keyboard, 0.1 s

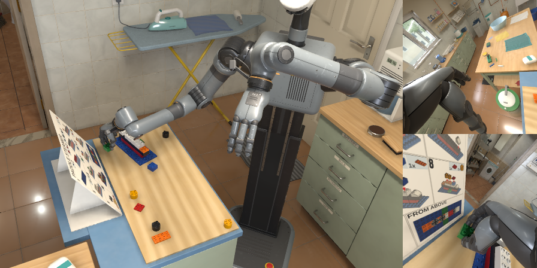R -351 1117 1321, -6 100 -6, -72 0 69, 25, tips 17 25 123, 25 67 125, 6 67 124, -13 42 57. L 140 653 826, 0 100 0, 35 0 94, 96, tips 17 13 122, 29 -106 123, 6 -107 125, -18 -107 121. Camera 1191, 3 62 79, 100 -5 0

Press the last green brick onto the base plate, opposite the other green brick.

R> d1 q4 x15
